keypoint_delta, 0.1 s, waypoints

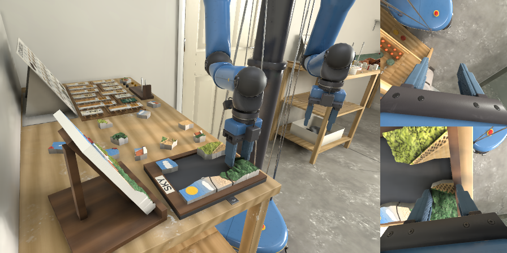R 154 375 569, 0 100 0, 84 1 54, 50. L 448 325 723, 0 100 0, 91 0 -41, 60. Base. Camera 416, 2 44 90, 100 -5 0

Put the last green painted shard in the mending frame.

R424479526485500537521499464 L500499501500500498501500499 B500500500
